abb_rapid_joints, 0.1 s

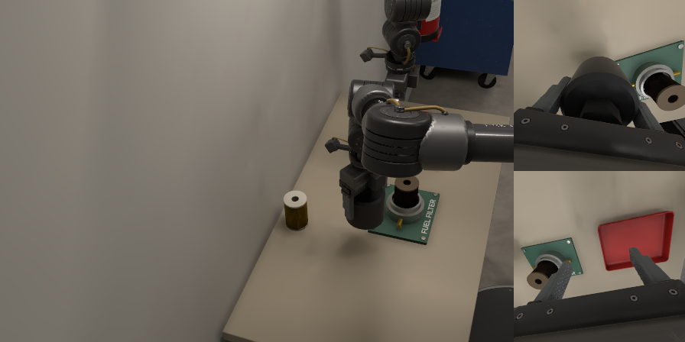R joints 119 20 -123 131 -56 7 -151, 400 -165 187, 0 0 -100, -23 -97 0, 90. L joints 102 16 -112 108 -69 6 136, 478 116 137, 0 0 -100, -71 -70 0, 86. Torso joints 809. Camera 493 1133 1187, 16 -72 -68, -99 -12 -10
T_ROB_R: MoveAbsJ [118.9,19.7,-122.8,131.0,-56.4,7.2,-151.3], vmax, fine, tool0;
T_ROB_R: g_MoveTo 90.0;
T_ROB_L: MoveAbsJ [102.5,15.5,-112.2,107.9,-68.6,6.1,135.5], vmax, fine, tool0;
T_ROB_L: g_MoveTo 86.3;
Set_torso [809.4];

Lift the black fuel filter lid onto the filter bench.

T_ROB_R: MoveAbsJ [115.8,10.4,-119.7,127.5,-55.8,6.4,-144.5], vmax, fine, tool0;
T_ROB_L: MoveAbsJ [99.1,18.0,-115.7,101.5,-66.1,4.0,126.8], vmax, fine, tool0;
T_ROB_L: g_MoveTo 76.6;
Set_torso [808.4];
